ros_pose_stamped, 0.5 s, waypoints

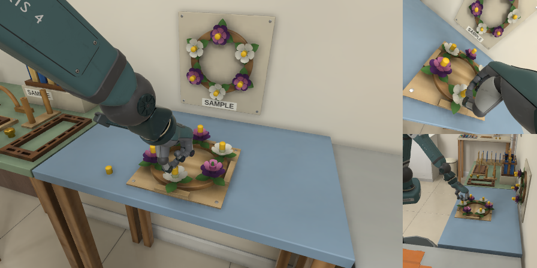R 426 -247 57, 0 0 -100, 81 -59 0, 0, tips 17 39 106, 19 51 107, 6 44 74. Base. Camera -1 -280 407, 85 -4 -52, -4 -100 2
pose: {position: {x: 0.4263, y: -0.2467, z: 0.0573}, orientation: {x: 0.891, y: 0.454, z: 0.001, w: 0.001}}
gripper: {position: 0.0000}
thumb: {thumb_x: 0.0172, thumb_y: 0.0389, thumb_z: 0.1060}
index: {index_x: 0.0192, index_y: 0.0513, index_z: 0.1073}
middle: {middle_x: 0.0065, middle_y: 0.0435, middle_z: 0.0745}
base: {forward: 0.0000, left: 0.0000, turn_left: 0.000}

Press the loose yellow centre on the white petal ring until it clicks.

pose: {position: {x: 0.4256, y: -0.2468, z: 0.0420}, orientation: {x: 0.891, y: 0.454, z: 0.000, w: 0.000}}
gripper: {position: 0.0004}
thumb: {thumb_x: 0.0173, thumb_y: 0.0420, thumb_z: 0.1061}
index: {index_x: 0.0188, index_y: 0.0506, index_z: 0.1072}
middle: {middle_x: 0.0064, middle_y: 0.0437, middle_z: 0.0750}
base: {forward: -0.0001, left: 0.0000, turn_left: 0.000}
